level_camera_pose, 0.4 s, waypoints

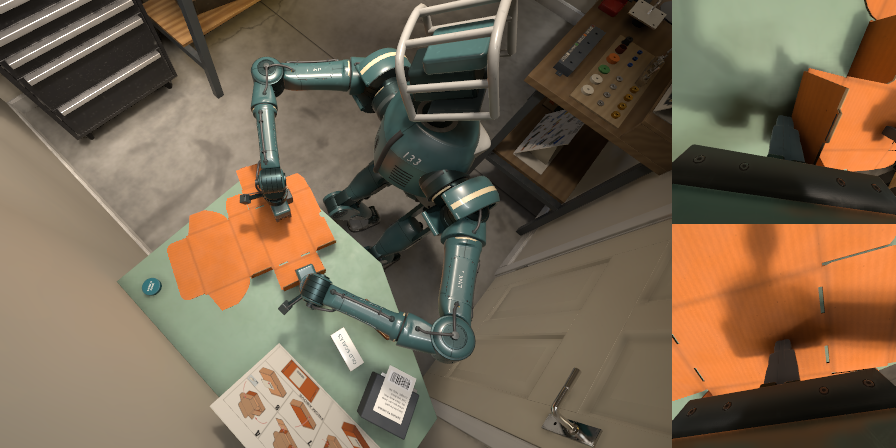R -100 966 377, 2 100 -6, -42 6 91, 0. L -7 949 154, -11 97 21, -40 -23 89, 0. Base. Camera 981, 8 94 34, 100 -8 0
R475742344502600494458506591000 L498737288489597521460477589000 B500500500

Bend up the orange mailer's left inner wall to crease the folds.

R475745344502600494458507591000 L493728299488597523461474588000
